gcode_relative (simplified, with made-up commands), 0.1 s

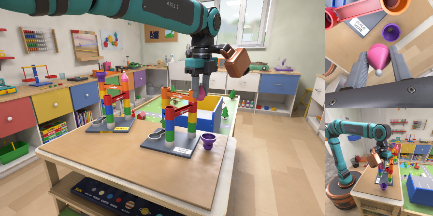R 715 67 995, 0 0 -100, 99 -12 0, 34. Camera 221 -291 1151, 63 71 -33, 75 -67 -2

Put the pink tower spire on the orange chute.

G91 G1 X9.1 Y13.3 Z10.9 A0.1 B0.0 C-0.7 S0.0
